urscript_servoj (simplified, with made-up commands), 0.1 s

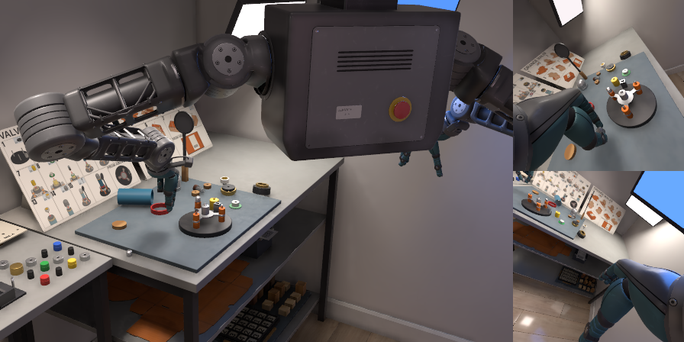R joints -50 46 37 127 74 -56 -30, 329 -418 168, 0 0 -100, 86 50 0, 96, tips 15 -12 123, 21 106 124, 4 106 125, -13 107 122. L joints -26 75 -13 129 28 -39 40, 371 303 110, 0 0 -100, -95 32 1, 3, tips 15 -32 125, 16 -57 126, 7 -44 66, -10 -41 59. Torso joints 502. Base. Camera -975 498 738, 89 -28 -37, -29 -96 3
right: servoj([-0.8778, 0.8110, 0.6419, 2.2149, 1.2860, -0.9788, -0.5153])
right: rq_move(0)
right: set_thumb([0.015, -0.012, 0.123])
right: set_index([0.021, 0.106, 0.124])
right: set_middle([0.004, 0.106, 0.125])
right: set_ring([-0.013, 0.107, 0.122])
left: servoj([-0.4454, 1.3077, -0.2330, 2.2564, 0.4970, -0.6848, 0.6924])
left: rq_move(246)
left: set_thumb([0.015, -0.032, 0.125])
left: set_index([0.016, -0.057, 0.126])
left: set_middle([0.007, -0.044, 0.066])
left: set_ring([-0.010, -0.041, 0.059])
set_torso([0.502])
set_base([0.000, 0.000, 0.0000])

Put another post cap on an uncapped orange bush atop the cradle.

right: servoj([-0.8785, 0.8103, 0.6422, 2.2135, 1.2872, -0.9782, -0.5178])
left: servoj([-0.2330, 1.1742, -0.4040, 2.2476, 0.5514, -0.7763, 0.4961])
left: rq_move(255)
left: set_thumb([0.016, -0.038, 0.123])
left: set_index([0.016, -0.052, 0.124])
set_base([0.000, 0.000, -0.0001])
